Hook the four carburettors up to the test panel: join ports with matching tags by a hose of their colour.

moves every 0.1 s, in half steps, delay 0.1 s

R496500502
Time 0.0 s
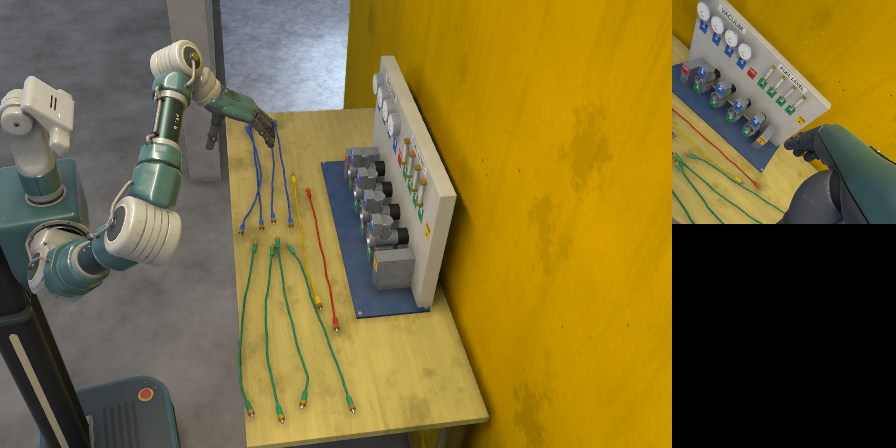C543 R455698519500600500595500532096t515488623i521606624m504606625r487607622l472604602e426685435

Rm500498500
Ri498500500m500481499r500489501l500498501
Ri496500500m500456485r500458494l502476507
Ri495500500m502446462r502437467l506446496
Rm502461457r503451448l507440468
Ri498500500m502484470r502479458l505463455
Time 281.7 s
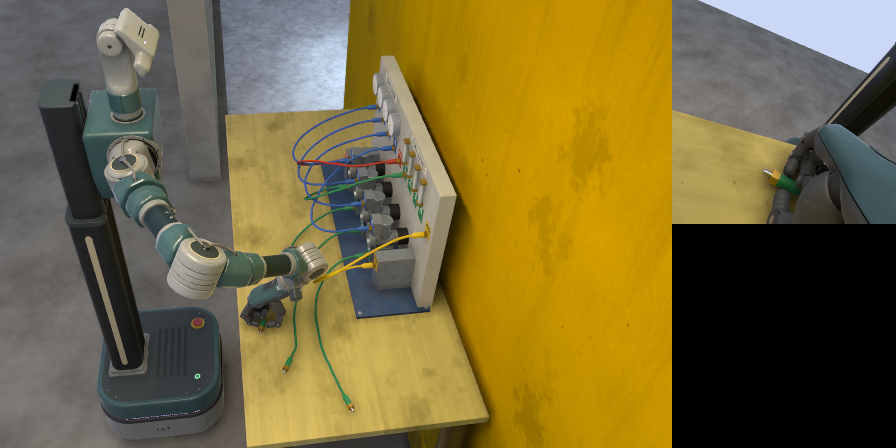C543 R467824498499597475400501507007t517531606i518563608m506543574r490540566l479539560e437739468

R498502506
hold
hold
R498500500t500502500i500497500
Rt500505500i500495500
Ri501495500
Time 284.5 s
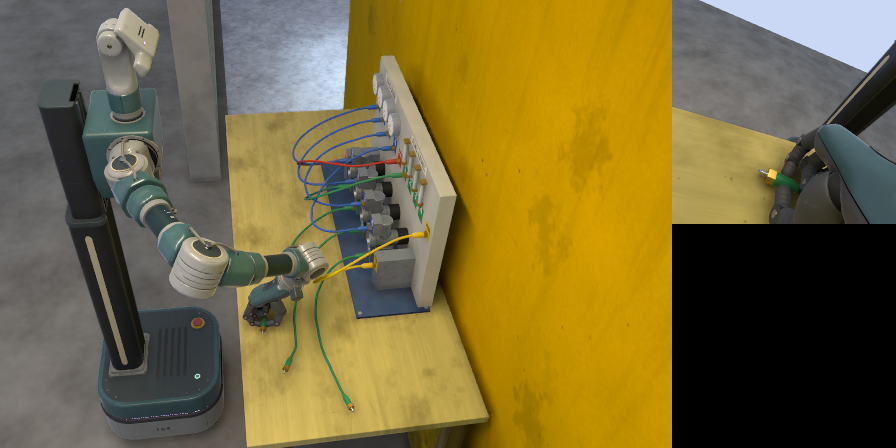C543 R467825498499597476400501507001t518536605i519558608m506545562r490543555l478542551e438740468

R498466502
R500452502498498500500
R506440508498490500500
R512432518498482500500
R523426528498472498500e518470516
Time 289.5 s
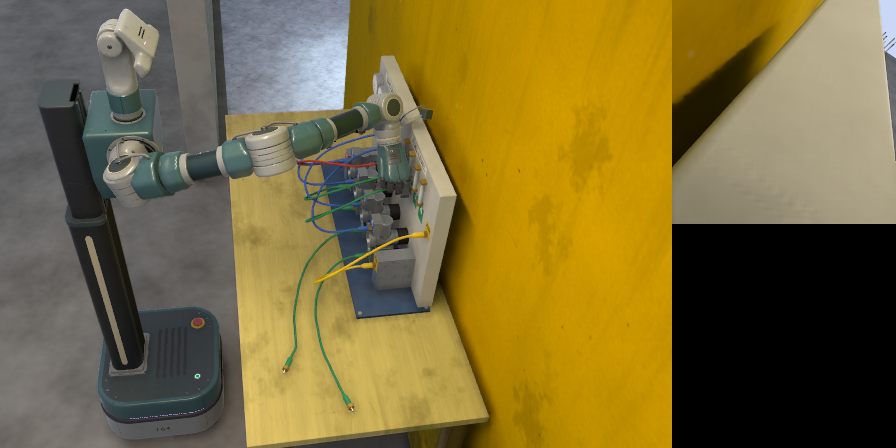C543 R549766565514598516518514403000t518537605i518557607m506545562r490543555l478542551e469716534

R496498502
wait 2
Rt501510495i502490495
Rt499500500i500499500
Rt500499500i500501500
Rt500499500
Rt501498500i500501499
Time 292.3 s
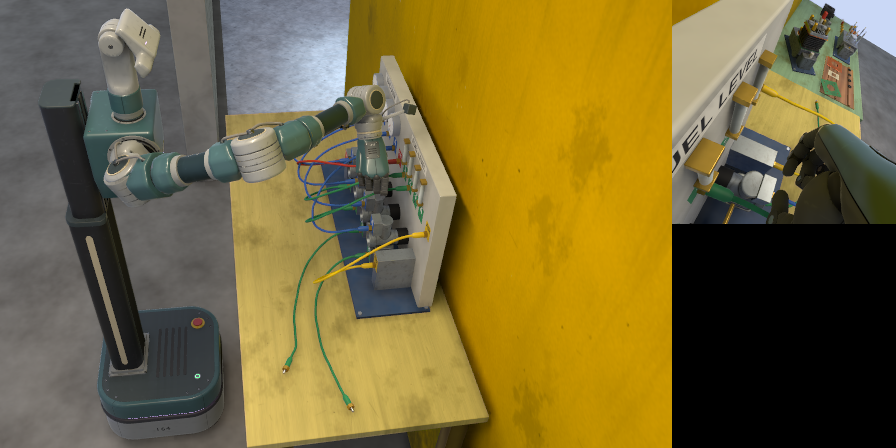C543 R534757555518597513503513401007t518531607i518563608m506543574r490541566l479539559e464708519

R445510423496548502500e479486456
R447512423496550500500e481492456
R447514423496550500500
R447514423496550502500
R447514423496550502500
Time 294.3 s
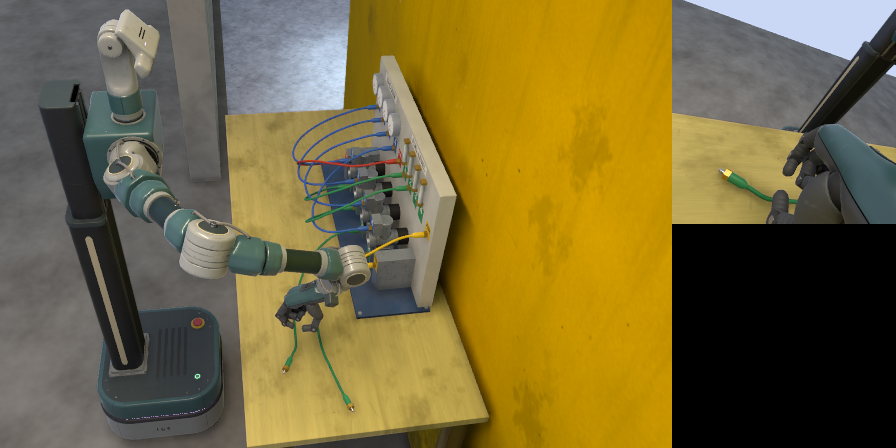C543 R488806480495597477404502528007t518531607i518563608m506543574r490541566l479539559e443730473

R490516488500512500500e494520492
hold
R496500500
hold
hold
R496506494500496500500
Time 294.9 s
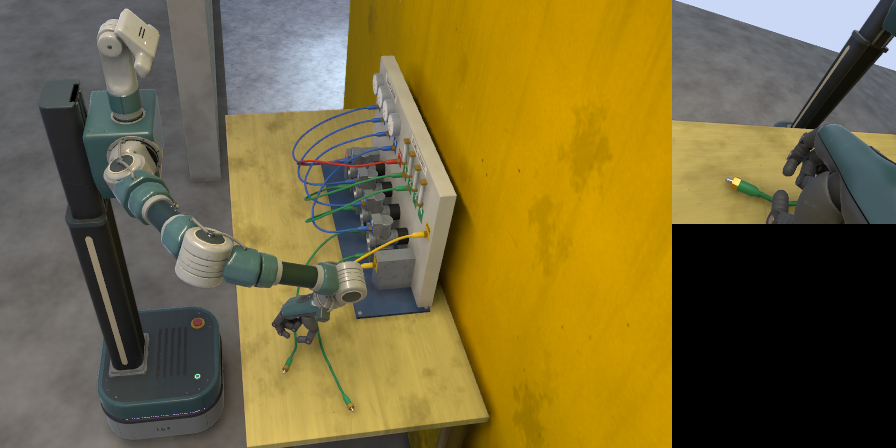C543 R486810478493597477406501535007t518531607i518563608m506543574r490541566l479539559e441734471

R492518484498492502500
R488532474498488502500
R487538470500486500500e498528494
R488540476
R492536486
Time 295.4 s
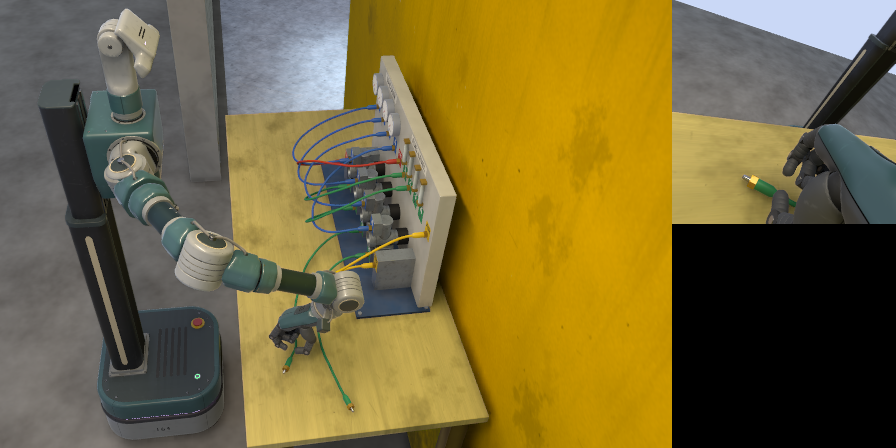C543 R485816472493597476404500528007t518531607i518563608m506543574r490541566l479539559e440737470

R496530496498498500500
R498524500
R498516502
R498510502
hold
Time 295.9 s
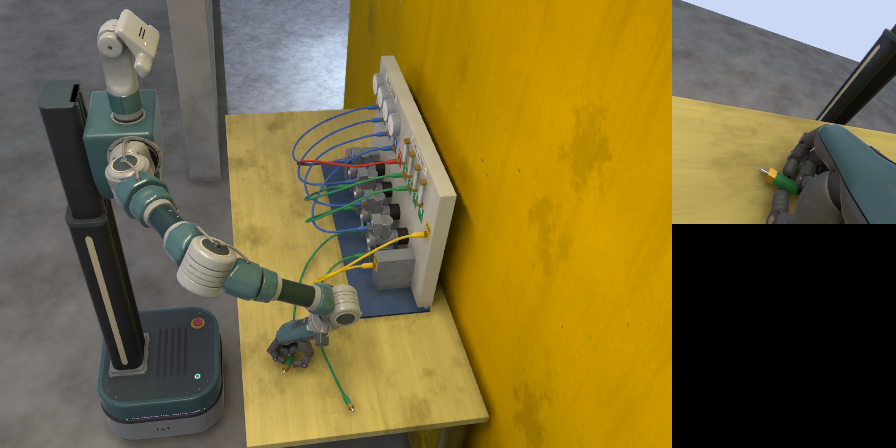C543 R484824470494597476403500526007t518531607i518563608m506543574r490541566l479539559e442741471

hold
Rt500503500i500497500
Rt500505500i500495500
Ri500495500
Ri500497500
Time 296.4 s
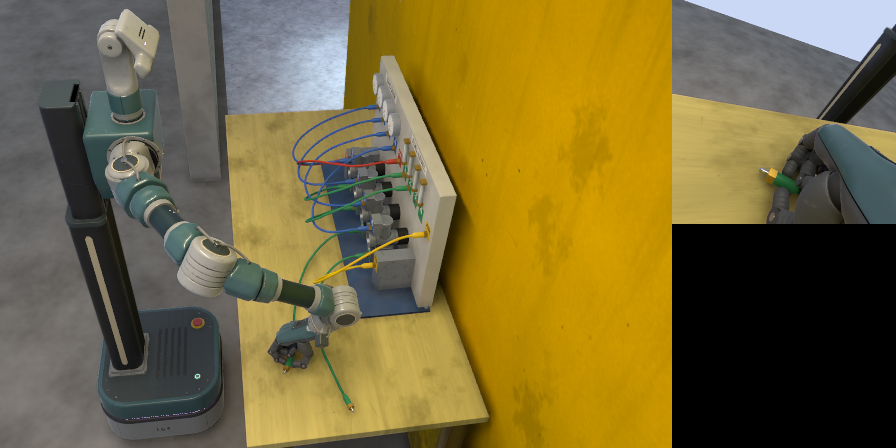C543 R484825470494597476403500526003t518534607i518560608m506543574r490541566l479539559e442741471

Rt500505497i501493496m500500498r500500499l500500499
Rt501513491i503486490m500500497r500500497l500500497
Rt502520487i504481486m500500497
Ri504482488m500500497r500500497l501501497
Rt502515492i502484492m500500497r500500497
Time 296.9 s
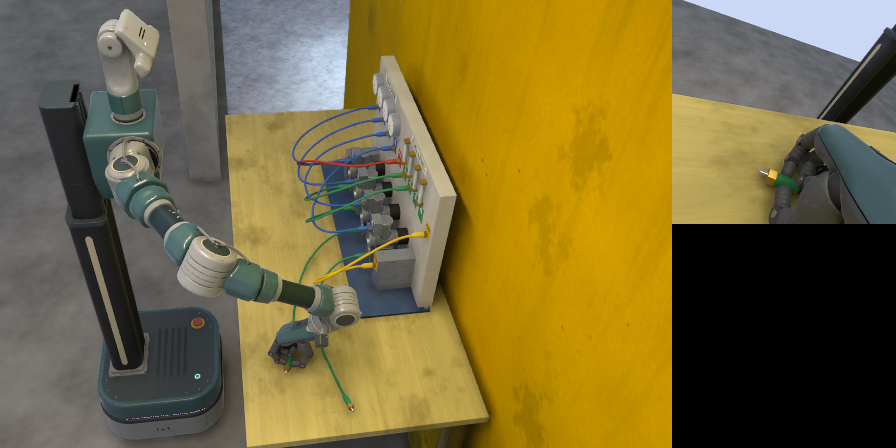C543 R484825470494597476403500526000t517536605i520557606m506543571r490540563l478540557e442741471

Rt502511495i502488495m500500497r500500497l501501498
Rt502508496i502491496m500500497r500500497l500500498
Rm500500497r500500497l500500498
Rm500500497l500500498
Rm500500497r500501497l500501498
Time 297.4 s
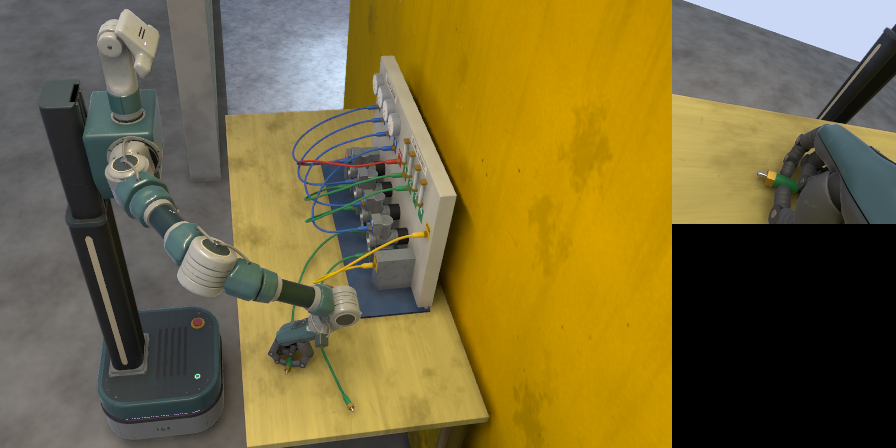C543 R484825470494597476403500526000t518535606i520557608m507543566r490540559l479541553e442741471

R498496502
R498488502m500501498l500501499
R498476502r499501499
R496462502
R500448508500496498500
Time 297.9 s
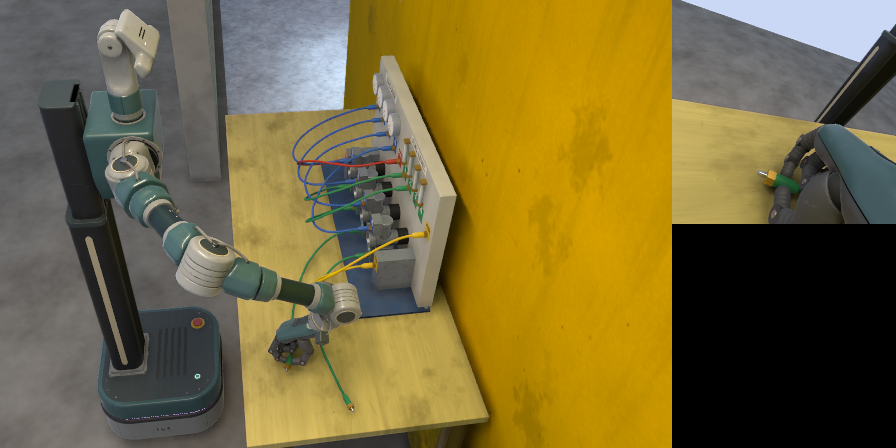C543 R484821470494597476403500526001t518535606i520557608m507544563r490542556l478542551e441740470

R506440514500490498500
R514436526500480500500
R519436538498470500500
R525436548498462498500
R527438551498458496500e522464522
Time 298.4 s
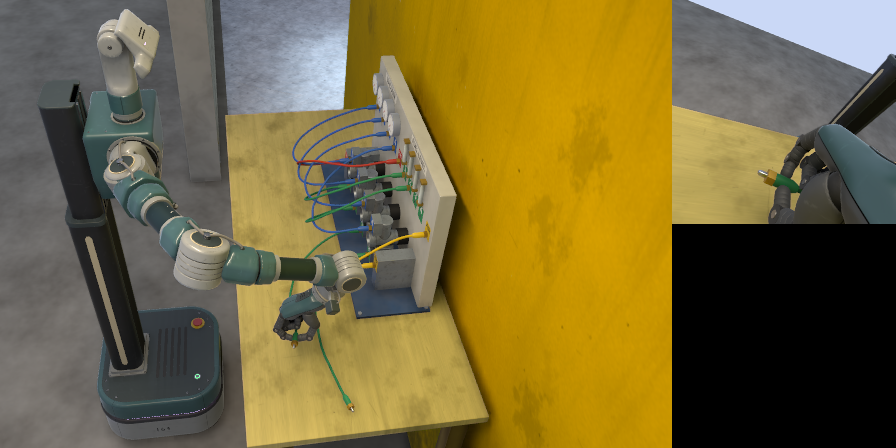C543 R488805476500597475400502508001t518535606i520557608m507544563r490542556l478542551e440735470

R529438553498458496500e522464524
R529436555498458498500
R529438555500456498500
R529438553500456498500
R529438553500456496500
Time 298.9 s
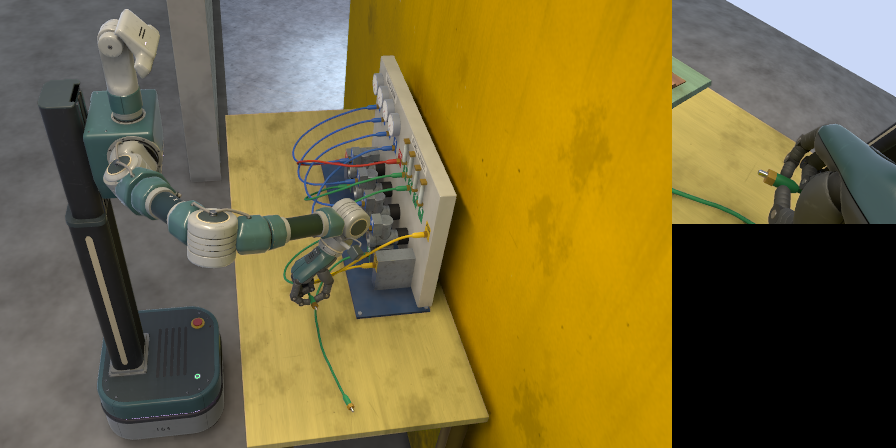C543 R497788491512596476405504468001t518535606i520557608m507544563r490542556l478542551e445726476

R531436553500456496500e513460528
R531436553500456496500e513458530
R529438553500458496500e511462530
R531442555500458496500
R533444557500456496500
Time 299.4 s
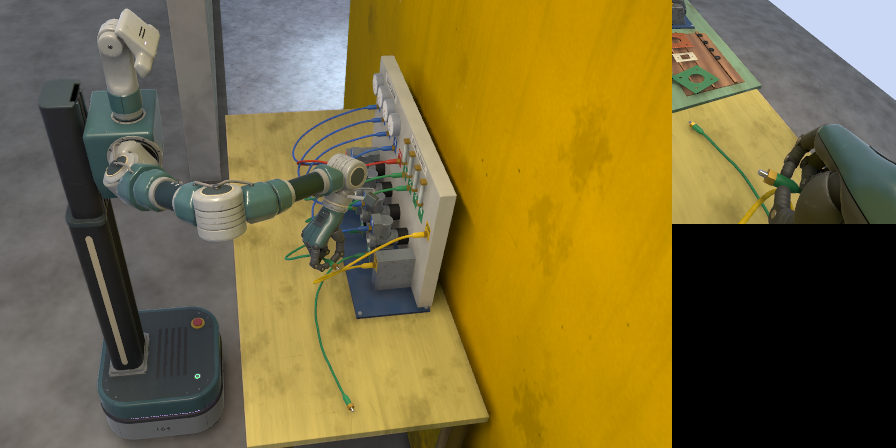C543 R506772505524596483426507433001t518535606i520557608m507544563r490542556l478542551e448715483

R537452561502454498500t503509496m500501500r500501499
R539462565502454498500
R541474567502456496500
R543488569502456496500
R545500571504456496500
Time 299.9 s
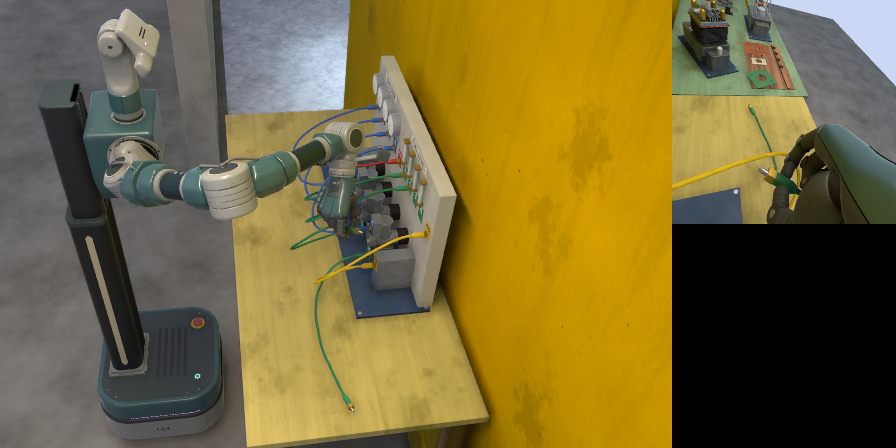C543 R518761522530595496460509409001t519535606i520557608m507545563r490543556l478542551e452709492

R545510571504456498500t501510495i501490494
R543518569502458498500t501512493i501488492
R543520569504458496500t502514492i502486491
R545518565504460496500t502516491i500484489
R547514555502466498500t503518490i500483488e519506534
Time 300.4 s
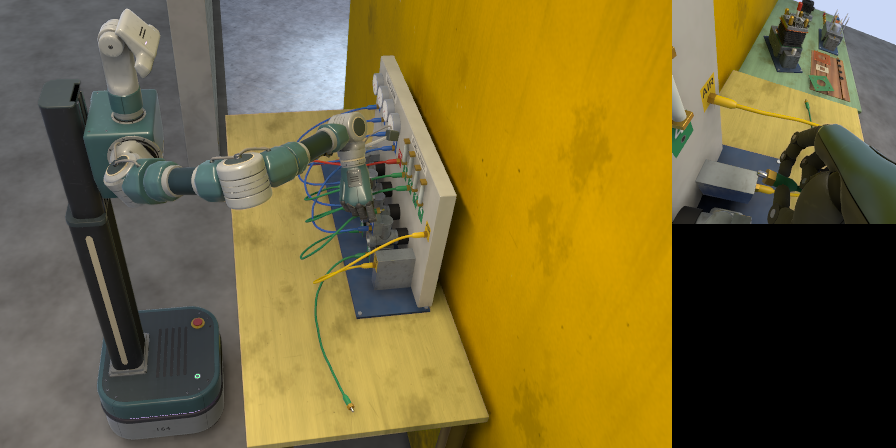C543 R531765542530595511500512401001t519536605i521557607m507545563r490543556l478542551e458710501

R545510543502476498500t503520488i503482487
R541504531502486498500
R532502517502492500500t503519490i504482489
R520500508t502516491i503484490m500500499
R508498502500500498500t501512494i502488493r500501499l500500499
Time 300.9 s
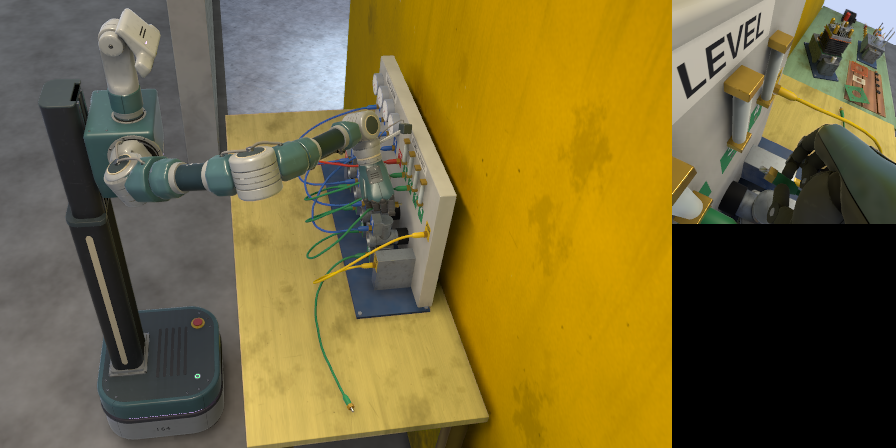C543 R542768550528594518517513402000t520536606i519557608m507545563r490543556l478542551e463712510

Rt501509496i502490495
R498498502i499489494
Ri497489493
hold
Ri502490494r500500501l500500501
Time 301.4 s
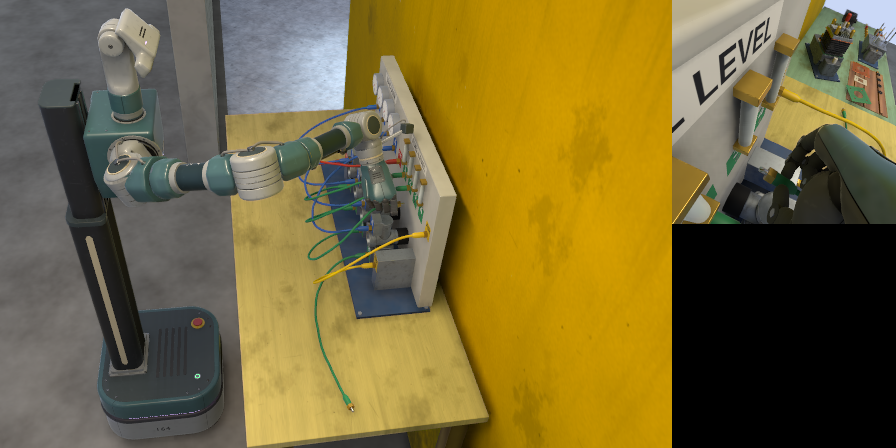C543 R543768550529594517517513402001t519535606i519557608m507545562r490543555l478542550e463713511

hold
hold
hold
hold
hold
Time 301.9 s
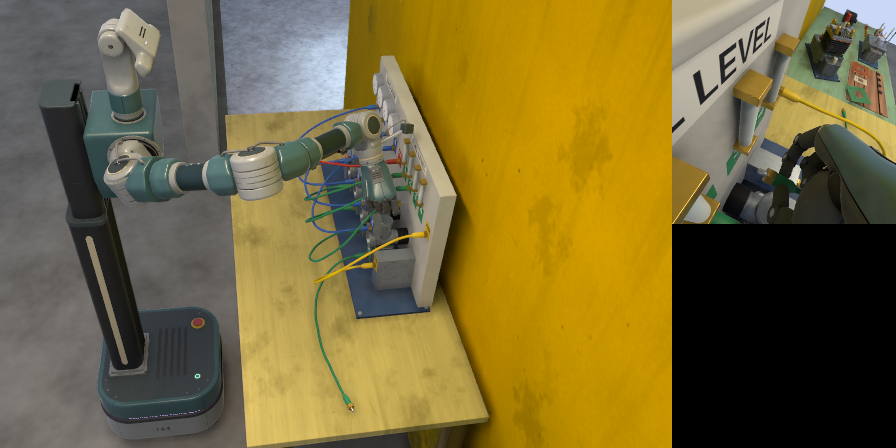C543 R543768550529594517517513402001t519536606i521557608m507545562r490543556l478542551e463713511

hold
hold
hold
R506494502500502508500
R516490502498506516500
R522490506498506518500
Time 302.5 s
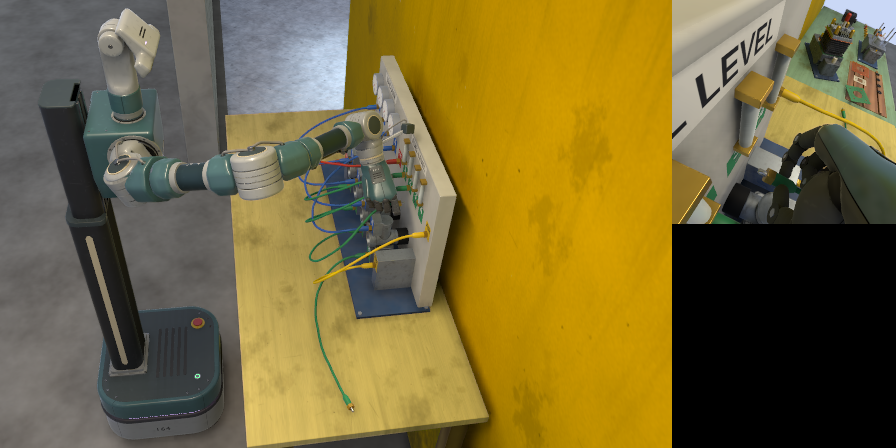C543 R544767550527595517516513402001t519536606i521557608m507545562r490543556l478542551e464713512

R524490506498504516500
R520492504498502510500
R516496504t502510495i499489493m500500501l501500500
R512498504500502500500
R512498504t503511494
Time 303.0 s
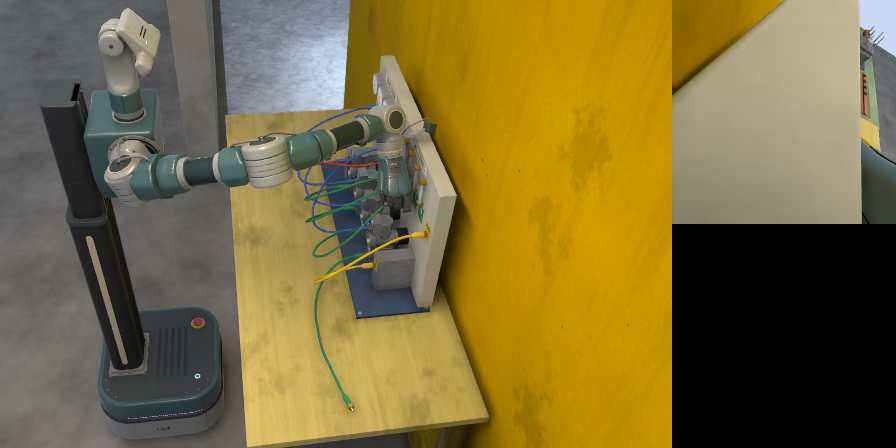C543 R549766551516598515511514402001t519536606i519557608m507545562r490543556l478542551e468715524

R512500504t504513493i503487492
R510500504500502498500t503515492i503486491
Rt504517490i504484489
Rt504519489i504482487
R506500502t505521487i505480486
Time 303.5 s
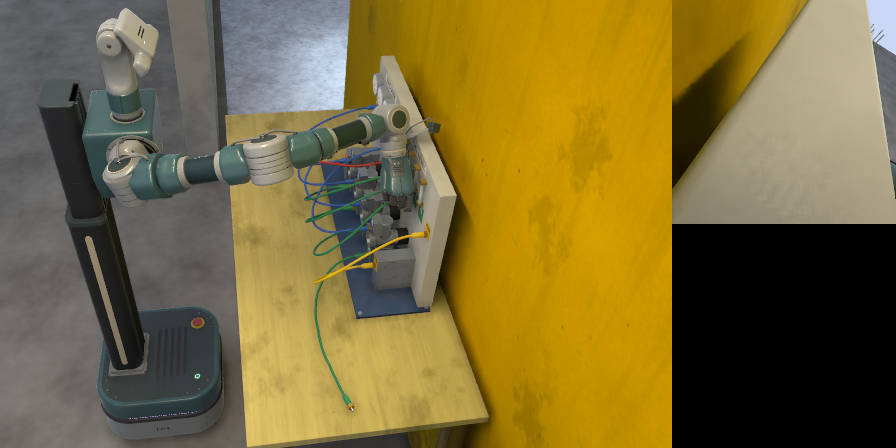C543 R551765552516597515509514401001t518536606i518557608m507545563r490543556l478542551e469717527

hold
hold
R502498502
R504498502
R500500500
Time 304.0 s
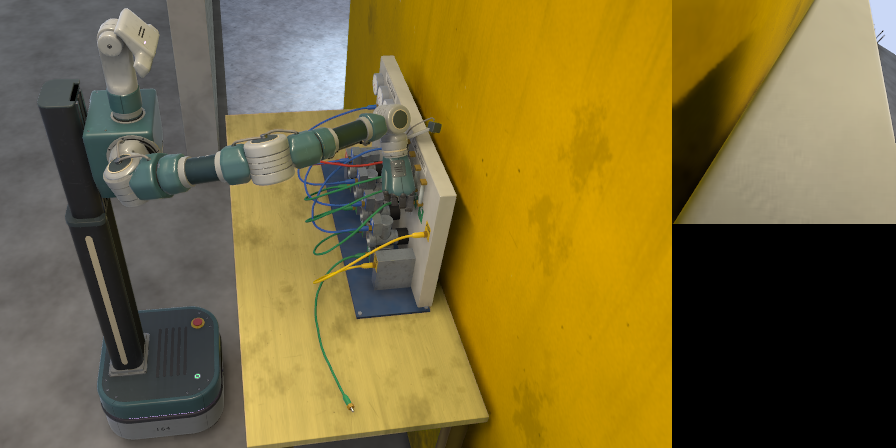C543 R552765552516597515509514401000t519536606i518557608m507545563r490543556l478542551e469717528

R494500498500498500500
hold
hold
hold
Rt501511495i502489494
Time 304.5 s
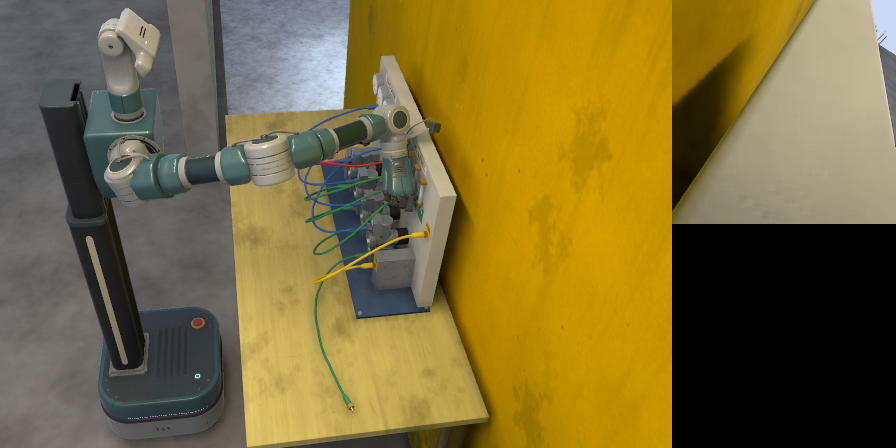C543 R552766552516597516511514402000t519536606i518557608m507545563r490543556l478542551e469716527

Rt499500500i500499500
Rt500499500i500501500
Rt501499500i500502500
Rt501498500i500502499
Ri500502500
Rt500496501i499503500
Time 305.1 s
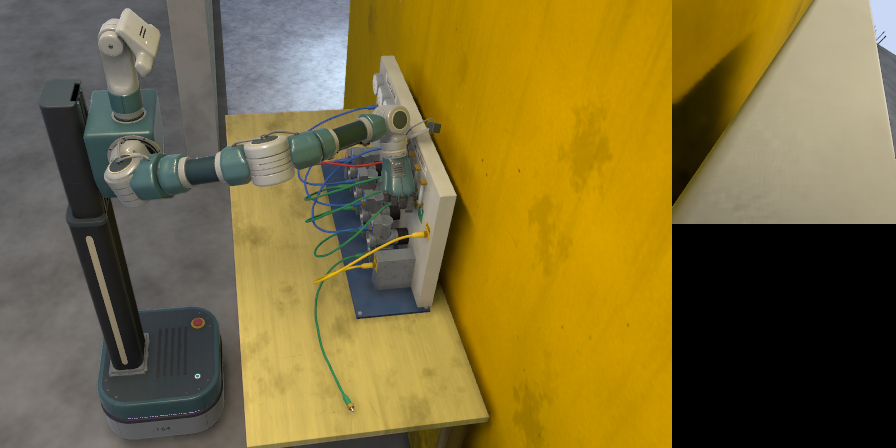C543 R552765552516597516510514402004t519533607i518559608m507545563r490543556l478542551e469716526

Rt500497500
Rt500499500i500503500m500499502r500499501l500499501
Rt499501499m500499505r500500503l500500503
Rm500500506r500499504l500499504
Rt499501500m500500506r500499503l501497504
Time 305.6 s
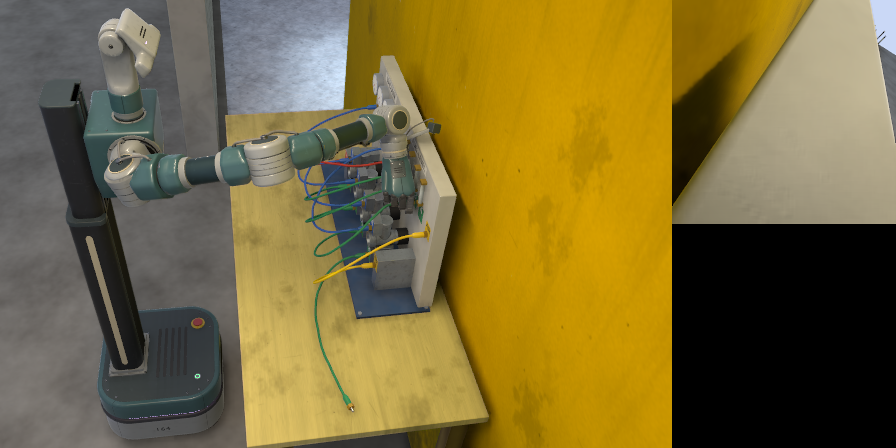C543 R552766552516597516510514402008t519530607i518563608m507544565r490543557l478541552e469716526

Rt499500500m500500505r500497504l501498504
Rt499500500m500499504r500498504l501499504
Rm500499503r500498503
Rr500500502
Rr500500502l500500501
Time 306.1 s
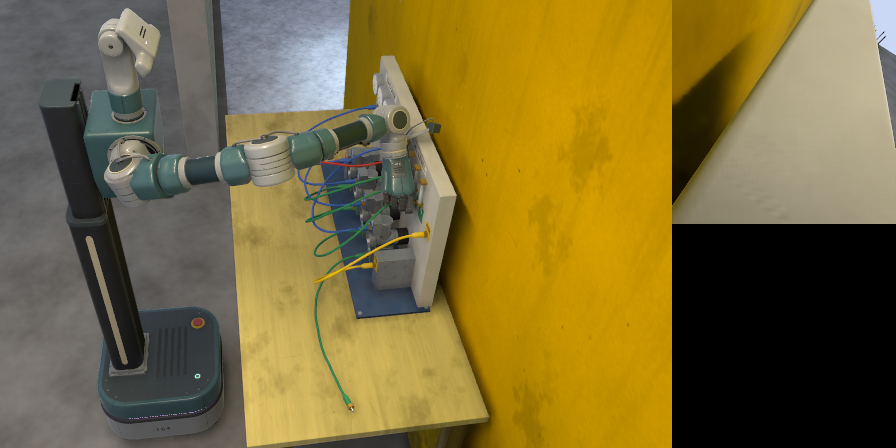C543 R552766552516597516510514402007t518531606i518563608m507543574r490540564l479539559e469716527

R496496500
R496490500
R490482498
R478472496
R464466487498502500500
R450466477498506500500
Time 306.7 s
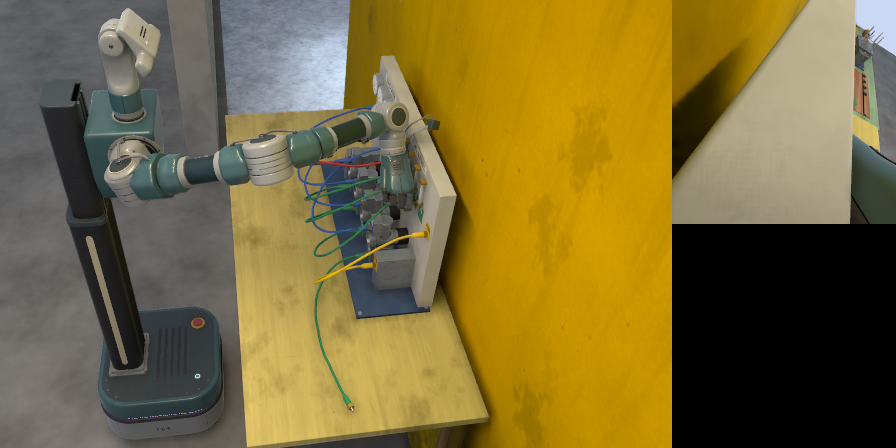C543 R550762551516597515510514401007t518531606i518563608m507543574r490540566l479539560e468714524

R443472457498512500500
R443480435498520498500
R450488413498528498500
R456496397496534500500
R462508389496536500500
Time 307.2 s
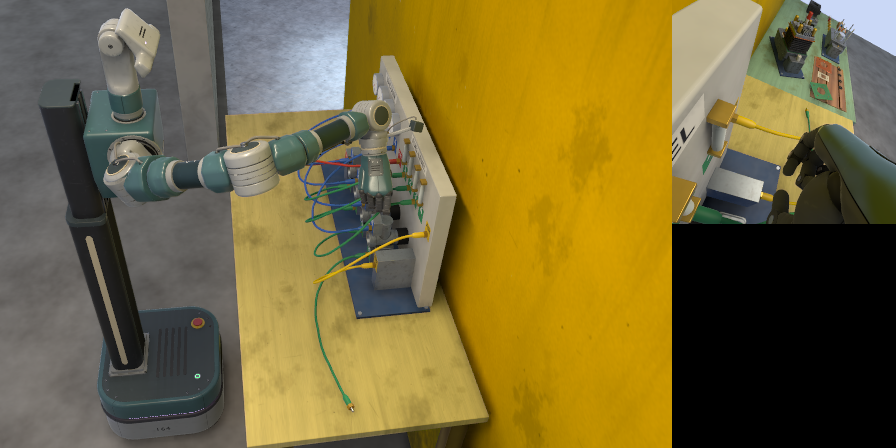C543 R536756536520597511496512401007t518531606i518563608m507543574r490540566l479539560e460708507

R466518389496536500500e475510444
R470532393494538500500e477516452
R472546399494538500500e483526456
R474562406494538500500e487532460
R474570410494536500500
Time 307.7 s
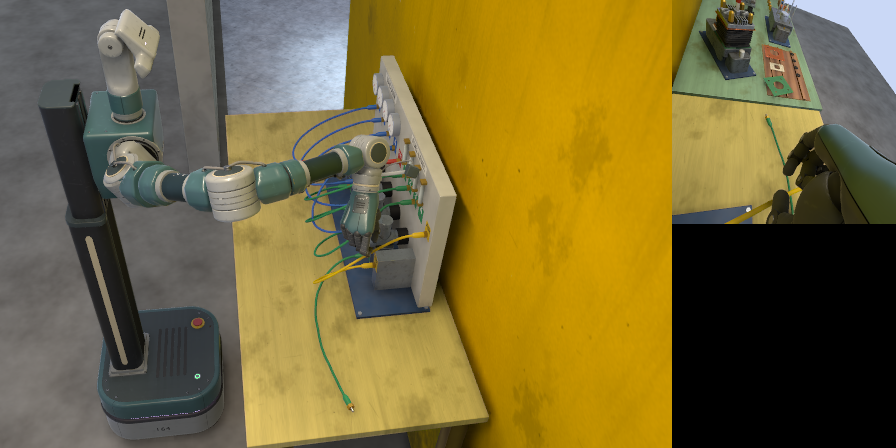C543 R528763506522597500462509408007t518531606i518563608m507543574r490540566l479539560e453712492

R476576412494536500500
R476576414496538500500
R478576416496538502500
R478576416494536502500
R476576414494536502500
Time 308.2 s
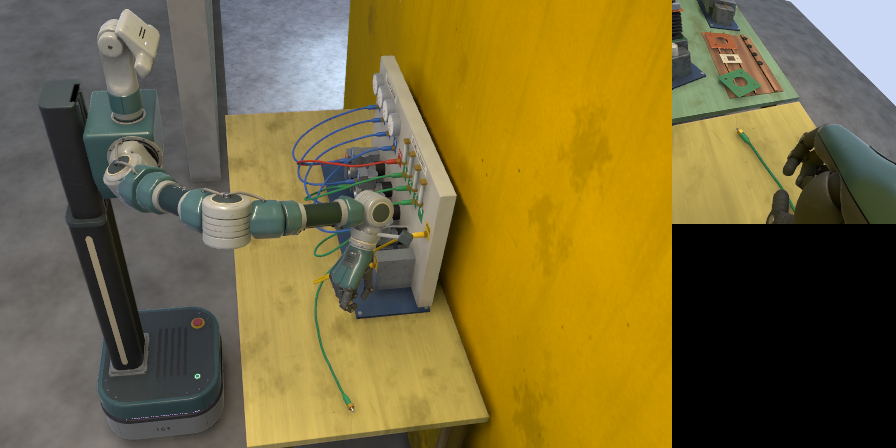C543 R522784481520597489432505426007t518531606i518563608m507543574r490540566l479539560e451723483

R476576414496536500500
R477572418496534500500
R481564428496530502500
R485548446496524502500
R489532464498516500500
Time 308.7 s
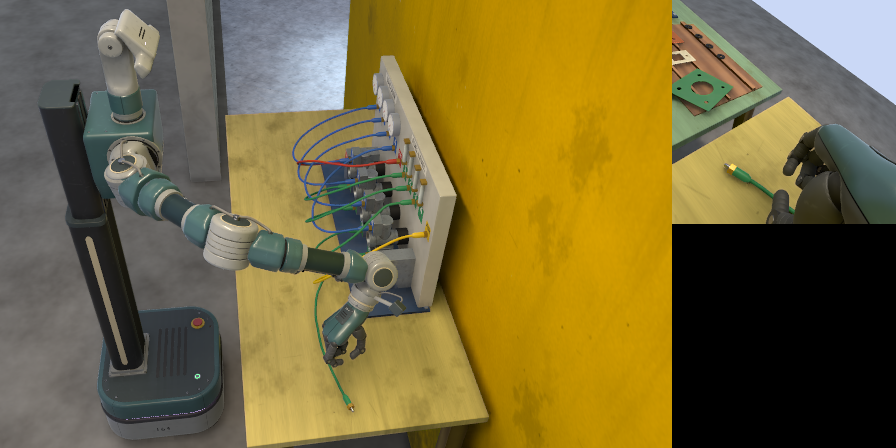C543 R516804457513597479412501452007t518531606i518563608m507543574r490540566l479539560e453735482

R492516480498508500500
R494504494
hold
hold
hold
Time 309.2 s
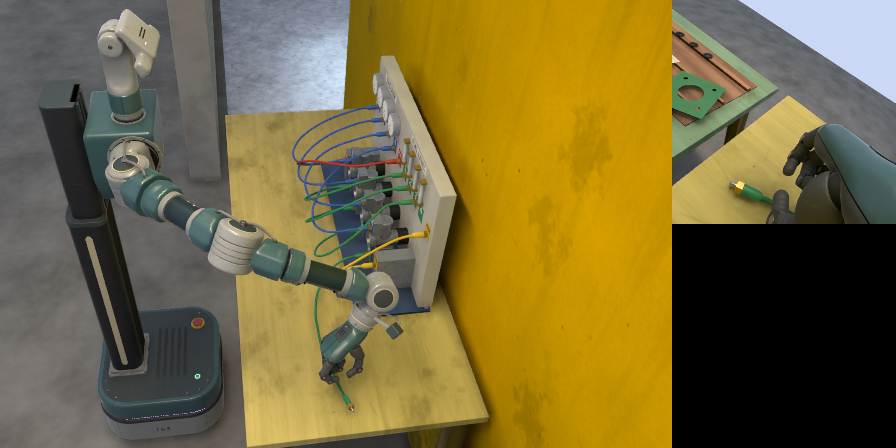C543 R515809452511597477409500459007t518531606i518563608m507543574r490540566l479539560e455739484

hold
hold
R496496504
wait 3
R500508494500498500500t500498500i500502499
R504518486500496500500
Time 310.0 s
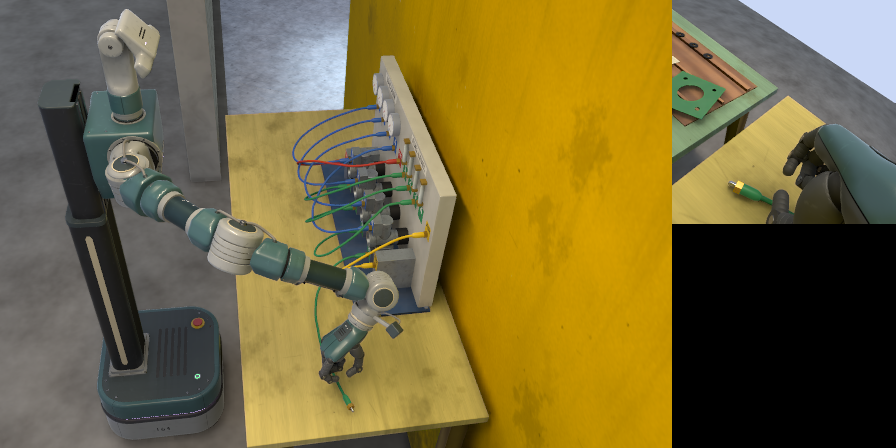C543 R515809452511597477409500458007t518531606i518563608m507543574r490540566l479539560e454739483

R510532480500492498500
R512540478500492498500
R508542482
R504536492500498500500
R498530498
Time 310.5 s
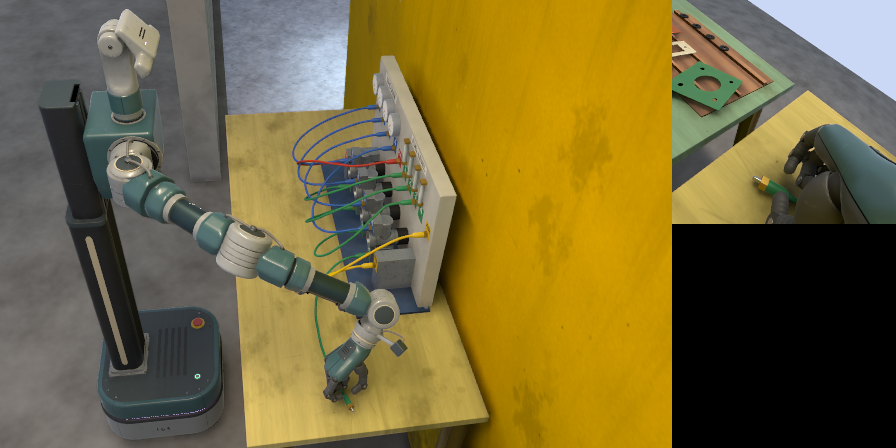C543 R518819447512597478411501454010t518529606i518565607m507543574r490540566l479539560e458746488

R496524500
R496516500
R496510502
R496504504
hold
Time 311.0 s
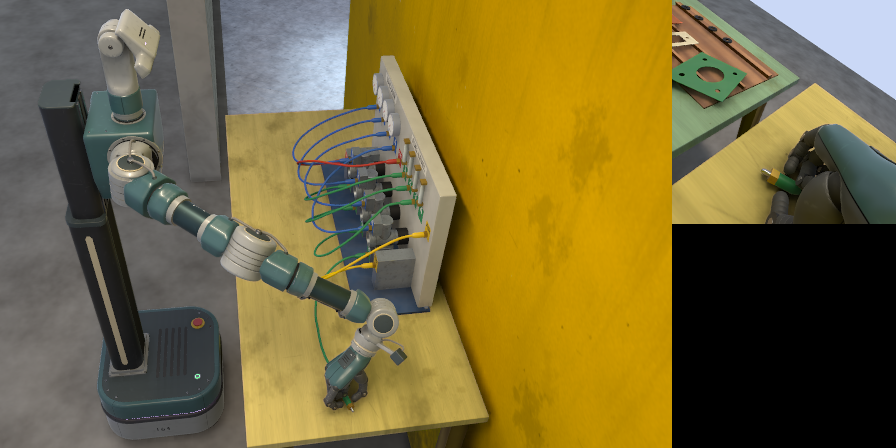C543 R519824446512597478411500454010t518529606i518565607m507543574r490540566l479539560e460752491

hold
Rt500502500i500498500
Rt499505500i500496500
Ri500496500
Ri500496500
Ri500496501
Ri500496501
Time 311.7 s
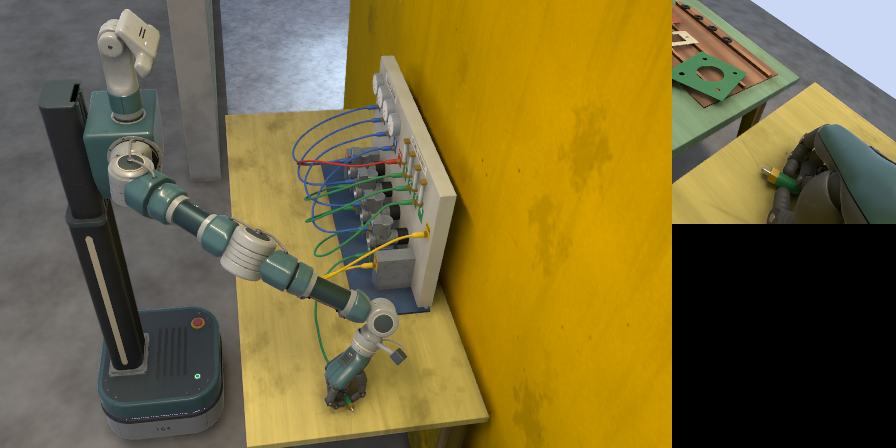C543 R519825446512597478411501454004t518534606i518561607m507543574r490540566l479539560e460752491

Rt500500499i500497499
Rt501509495i502490494m500500498r500501498l500500498
Rt503517490i504484489m500500497r500500497l501500497
Rt503519489i504483489m500500497r500500497
Rt502515492i503485492m500500497r500500497l501501497
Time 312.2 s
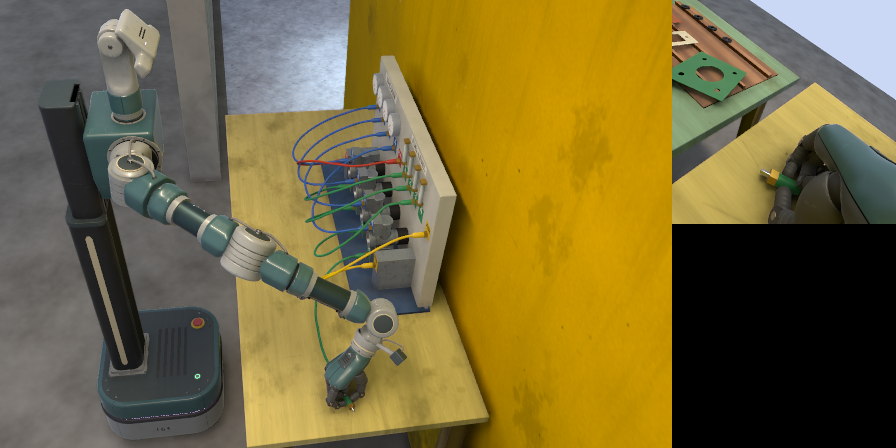C543 R519825446512597478411500454000t517535605i519557606m507543572r490540564l479539558e460752491

Rt501512495i502489495m500500497r500500497
Rt501508497i501492497m500500497r500500497l500500498
Rm500500497r500500497l500500498
Rt501511495i502490494m500500497l500500498
Rt502513493i503487492m500500497r500501498l500501498
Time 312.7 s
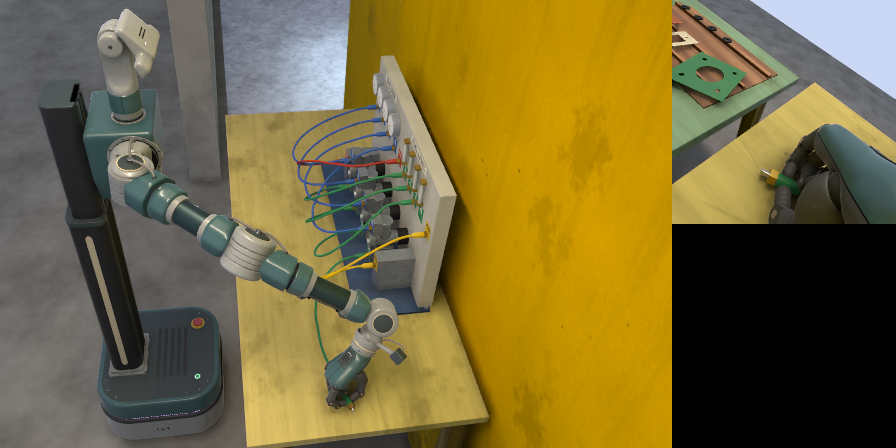C543 R519824446512597478411501454000t518535605i518557608m507543567r490540559l479540554e460752491

Rt502515492i503486491m500500497l500501498
Rt503517491i504484490m500501498r499501499
Rt503519489i504483488r499501499l500501499
R496498502t503519488i504482487m500501499
R496492502i504482488r500501499
R496482502t502515492i503485491m500501499r500501499l500501499
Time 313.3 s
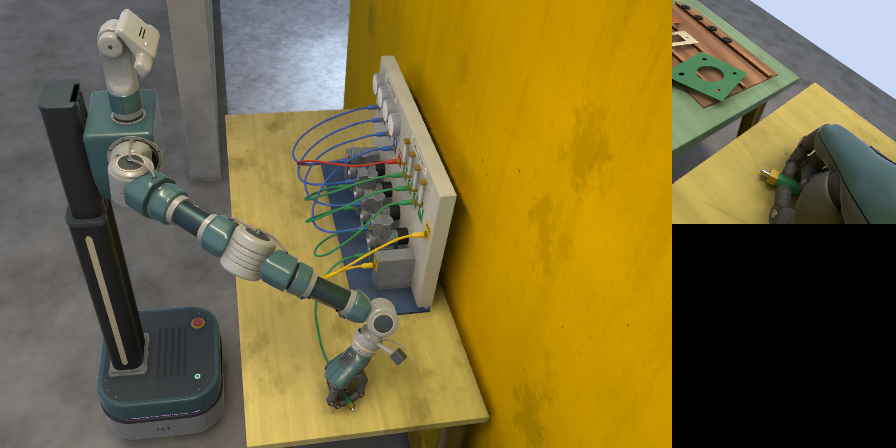C543 R519825446512597478411500454000t518536605i519557607m507544563r490541557l478541551e460752491

R494468502t501511495i502489494m500501498r500501498
R492454506500498500500t501508497i501492496r500501499
R486442516498494500500t501508496m499500500r500501499
R477436528498490498500m500500501r500501500
R463432543500482498500t502510495i502490495
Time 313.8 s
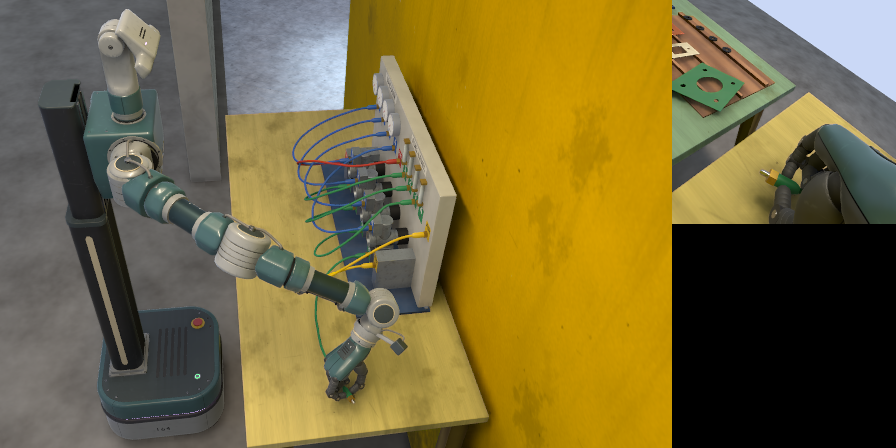C543 R518816447512597478412500452001t517535606i518557608m506546561r490543555l478542550e456744486

R455432559500476498500t502513493i503488493
R451434573500472498500t502515491i503486491
R453434581500468500500t503517490i504484489
R460432583500468500500t503519489i504482488
R468430585500468498500t503519488i504482487
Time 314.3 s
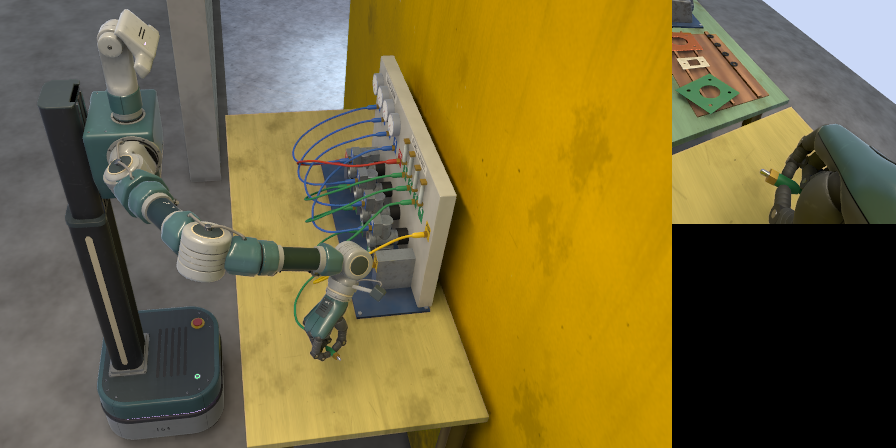C543 R507798463519596481426502433000t518536605i519557607m507546562r490543555l478542550e440730470

R480430588500468498500
R492430590500468500500
R504432590500466500500
R516434590500466498500
R528436589500468498500t502516491i503484490
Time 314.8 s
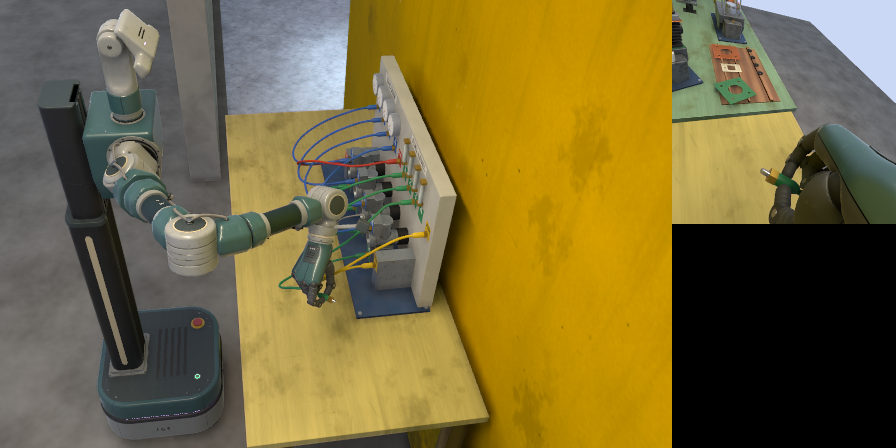C543 R504779487526596487449502414000t518536605i519557607m507546562r490543555l478542550e437724470

R538438587502468500500t501511494i502488493m500500499r500501499
R546444585502468500500t501507496i501492495
R553450583502468498500
R559460581500468496500t502508496m500500501r499500500
R565470581500466496500t502510495i502491495
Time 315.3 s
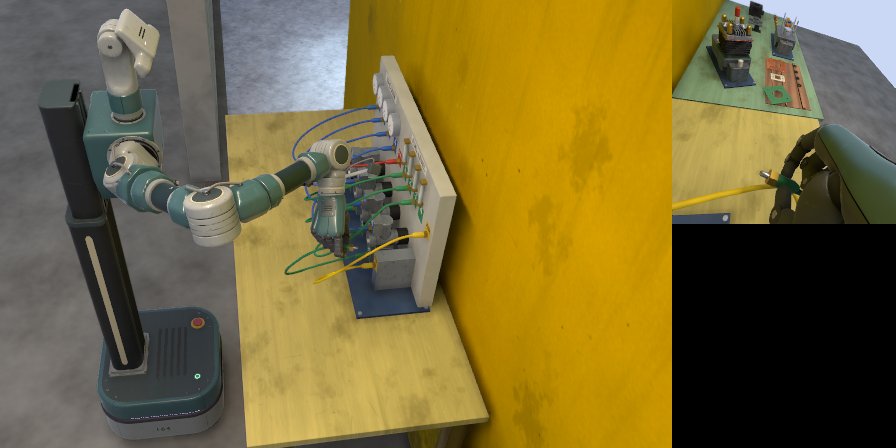C543 R515763510529596497477503403001t517535605i518557607m507546561r490544555l478542550e446715481

R569490579502466498500t502512494i502489494r500499501
R567508575502468498500t503514492i503487492e537496555
R565524563502472498500t503516491i503485491
R561532551502476496500t503518490i504484489
R553530535502484496500t503520488i504482487
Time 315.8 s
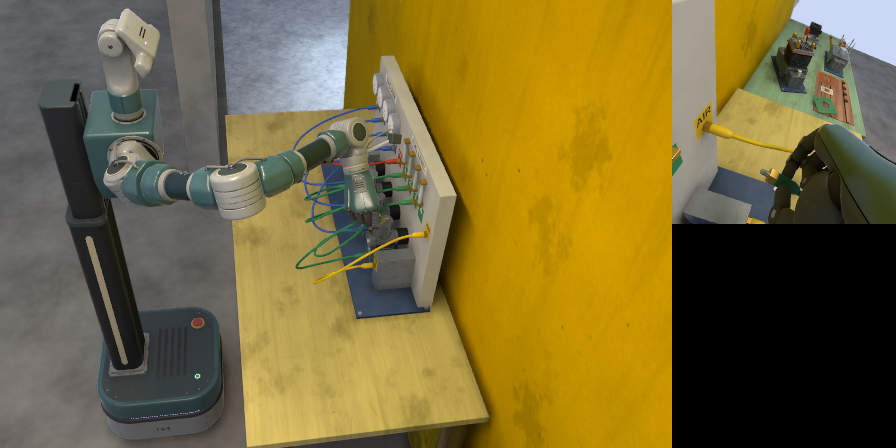C543 R534762531530595506507504400001t518536605i519557607m507546562r490543556l478542550e457712497

R544518523500490498500i504482488
R530508513
R518502506t502518490i504483489
Rt502514493i503486492m500500499r500501499
R500498500t501509495i502490494
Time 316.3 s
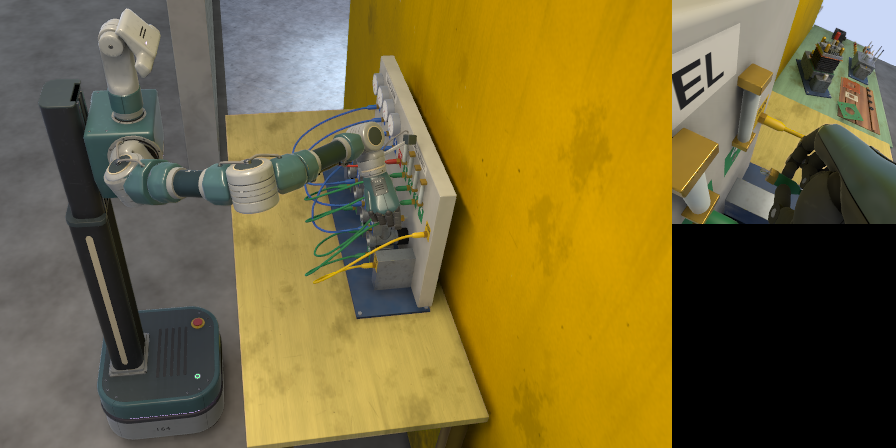C543 R545767537530595509516504401000t518536605i519557607m507546562r490543556l478542550e462715504

Rt501508496i502492495
hold
Rm500500501
hold
hold
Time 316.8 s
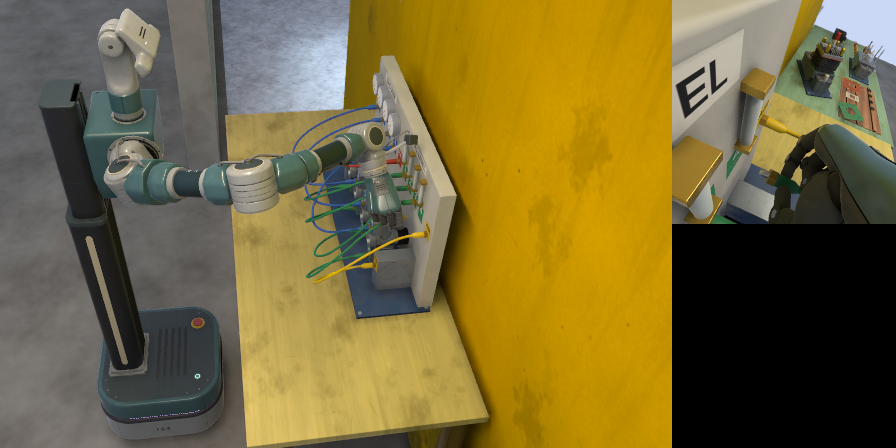C543 R546767537530595509516504401001t518535606i519557607m507546562r490544555l478542550e462716504

R498498502
R506496504500500508500
R514492506500500516500
R522492506498500518500
R526492506498500516500
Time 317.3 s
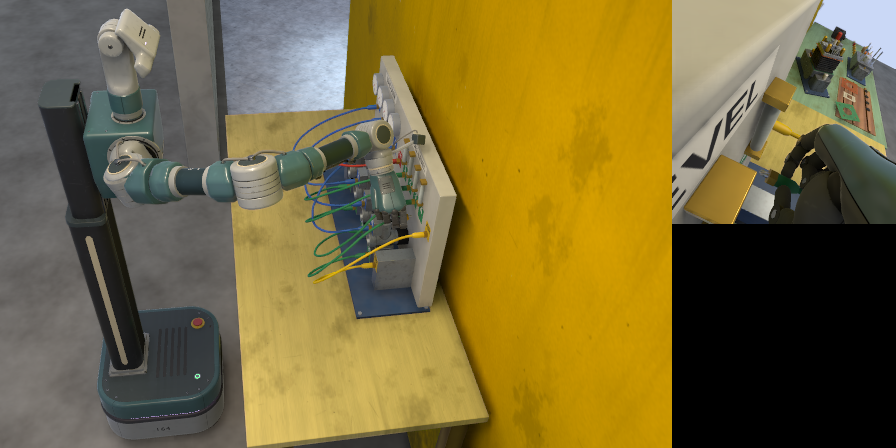C543 R548766537523597509515505401001t518535606i519557607m507546562r490544555l478542550e464716508

R522494506498500510500
R516498504
R512498504
R512498506500502498500
R512498508t503511495i501489494r500499501
